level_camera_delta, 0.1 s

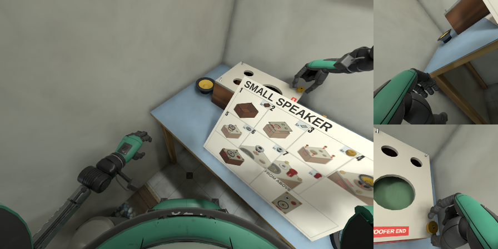R 447 372 425, 1 100 -1, -28 1 96, 13, tips 3 26 125, 28 64 125, 6 44 72, -10 41 65, -21 40 59. L -177 534 247, 15 91 39, -35 41 -84, 46, tips 15 -17 124, 21 -77 125, 4 -77 125, -13 -77 121, -27 -79 109. Base. Head 0 50. Camera 528, -1 83 56, 100 1 0

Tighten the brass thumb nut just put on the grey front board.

R500500500500500500488t500509499i501490498m500500499r500500500l500500500 L500500500500500500501t500500500i500499501m501500500r500500500l500500500 B500500500
